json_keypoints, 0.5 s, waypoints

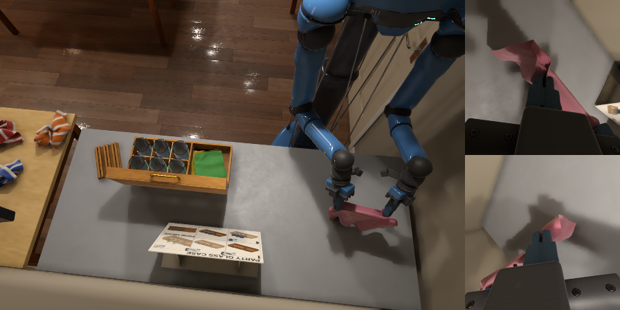R 531 -33 1051, 53 16 -83, -57 -66 -49, 2. L 541 155 1060, 54 -19 -82, 36 -83 43, 3. Base. Camera 851 -424 2255, -39 -3 -92, -8 100 0
{"right": {"points": [467.4, -52.1, 1151.4, 537.2, -26.0, 1056.7, 524.7, -40.5, 1046.0]}, "left": {"points": [475.5, 177.0, 1158.0, 544.9, 145.1, 1064.7, 536.8, 163.9, 1055.1]}, "base": [0.0, 0.0, 0.000]}

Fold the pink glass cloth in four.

{"right": {"points": [484.9, -83.2, 1179.0, 566.4, -60.0, 1093.5, 555.6, -73.8, 1081.9]}, "left": {"points": [491.5, 148.1, 1183.3, 571.7, 119.4, 1098.1, 564.5, 135.3, 1088.4]}, "base": [0.3, 0.3, 0.000]}
